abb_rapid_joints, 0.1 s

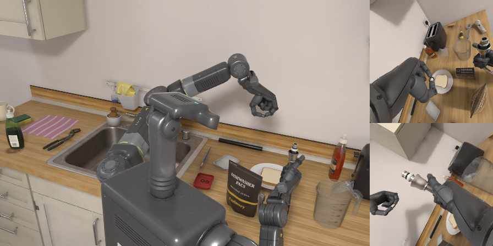R joints 18 8 -24 122 -12 -32 120, 518 -42 243, 54 80 26, 82 -57 6, 0, tips 64 96 78, 23 43 57, 5 43 52, -12 41 46, -28 38 49. L joints 113 25 -77 68 95 -80 14, 570 81 351, -2 -4 -100, -83 55 -1, 3, tips 17 -33 106, 18 -60 108, 6 -43 70, -9 -41 63, -22 -39 57. Torso joints 317. Base. Camera -418 -475 865, 64 62 -45, 70 -71 2
T_ROB_R: MoveAbsJ [18.5,8.0,-23.5,121.6,-12.1,-32.0,119.5], vmax, fine, tool0;
T_ROB_R: g_MoveTo 0.0;
T_ROB_R: Set_thumb [64.1,96.3,78.5];
T_ROB_R: Set_index [22.7,43.2,57.1];
T_ROB_R: Set_middle [5.4,42.6,51.6];
T_ROB_R: Set_ring [-12.2,41.4,46.3];
T_ROB_R: Set_little [-28.2,38.4,48.9];
T_ROB_L: MoveAbsJ [113.2,25.2,-77.5,68.0,94.8,-80.0,14.1], vmax, fine, tool0;
T_ROB_L: g_MoveTo 3.5;
T_ROB_L: Set_thumb [17.4,-33.3,106.2];
T_ROB_L: Set_index [18.0,-60.5,107.6];
T_ROB_L: Set_middle [6.2,-43.1,70.5];
T_ROB_L: Set_ring [-9.5,-40.5,63.3];
T_ROB_L: Set_little [-21.5,-39.3,56.9];
Set_torso [316.7];
Set_base [0.0,0.0,0.0];

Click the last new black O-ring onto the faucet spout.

T_ROB_R: MoveAbsJ [18.8,8.3,-23.7,121.9,-11.8,-32.8,119.4], vmax, fine, tool0;
T_ROB_R: Set_thumb [64.5,95.4,79.5];
T_ROB_R: Set_index [22.9,44.9,55.8];
T_ROB_R: Set_middle [5.2,45.5,52.2];
T_ROB_R: Set_ring [-12.1,43.4,45.7];
T_ROB_R: Set_little [-28.4,39.8,48.2];
T_ROB_L: MoveAbsJ [113.0,20.7,-75.1,66.7,97.9,-80.5,10.4], vmax, fine, tool0;
T_ROB_L: g_MoveTo 3.0;
T_ROB_L: Set_thumb [17.4,-33.7,106.0];
T_ROB_L: Set_index [18.0,-60.4,107.4];
T_ROB_L: Set_middle [6.2,-43.2,70.4];
T_ROB_L: Set_ring [-9.5,-40.9,63.7];
T_ROB_L: Set_little [-21.4,-39.3,57.4];
Set_base [0.1,0.0,0.0];
